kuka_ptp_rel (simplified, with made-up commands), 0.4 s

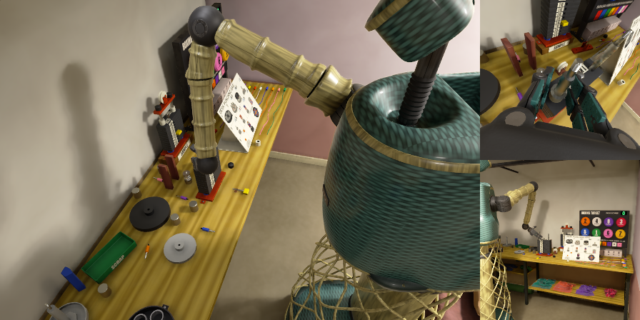R joints 120 23 5 120 -123 -65 -9, 624 -477 230, 27 -73 -62, -94 -35 0, 33. Torso joints 835. Base. Camera 407 550 1194, 3 -72 -69, -100 3 -7

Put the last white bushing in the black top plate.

PTP_REL {A1 2.74, A2 -2.41, A3 3.14, A4 4.81, A5 4.02, A6 -3.10, A7 1.25}
